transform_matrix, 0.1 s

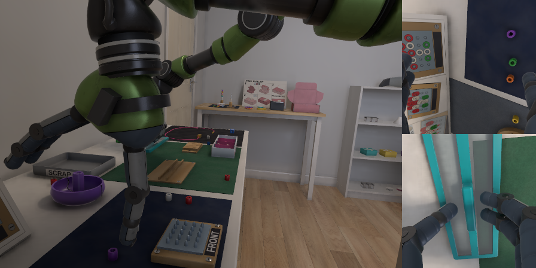R 641 -397 27, 0 0 -100, -100 -6 0, 27, tips 0 -23 146, 12 21 146, -12 21 147. L 451 265 106, 50 0 -87, -87 0 -50, 126, tips 0 75 145, 12 -74 147, -12 -74 147. Base. Camera 257 520 233, 21 -96 -19, -97 -22 4
right matrix: 0.055 -0.998 0.000 0.641 -0.998 -0.055 -0.001 -0.397 0.001 0.000 -1.000 0.027; gripper: 0.027; thumb: 0.000 -0.023 0.146; index: 0.012 0.021 0.146; middle: -0.012 0.021 0.147
left matrix: -0.001 -0.867 0.498 0.451 -1.000 0.002 0.000 0.265 -0.001 -0.498 -0.867 0.106; gripper: 0.126; thumb: 0.000 0.075 0.145; index: 0.012 -0.074 0.147; middle: -0.012 -0.074 0.147
base: 0.000 0.000 0.000

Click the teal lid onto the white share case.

right gripper: 0.020; thumb: 0.000 -0.018 0.146; index: 0.012 0.017 0.147; middle: -0.012 0.015 0.147
